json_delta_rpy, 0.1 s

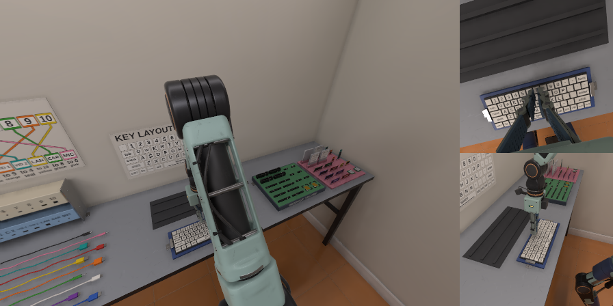R 454 -94 53, -1 0 -100, -16 -99 1, 9. Camera -6 84 715, 68 -47 -56, -57 -82 0

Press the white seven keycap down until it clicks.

{"arm": {"position": {"x": -5.1, "y": 9.1, "z": 17.1}, "rotation": {"roll": -0.1, "pitch": -0.2, "yaw": 0.0}, "grip": 0.35}}
